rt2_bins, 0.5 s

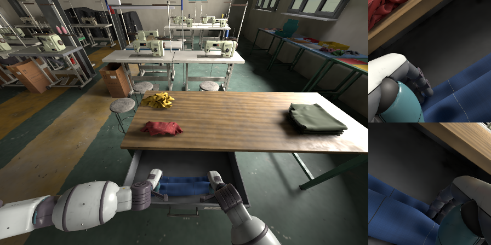R 431 -156 689, -1 0 -100, 100 -3 -1, 61, tips 21 16 153, 30 100 154, 6 96 154. L 443 155 689, 1 1 -100, -100 2 -1, 59, tips 22 -16 153, 30 -97 154, 6 -95 155. Base. Head 0 45. Camera 184 0 1471, 71 0 -71, 0 -100 0

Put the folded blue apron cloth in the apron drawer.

0 131 128 128 128 128 128 121 128 129 128 128 128 128 128 128 128 129 128 128 128 128 128 121 128 128 128 128 129 128 128 128 128 128 128 128 128 128
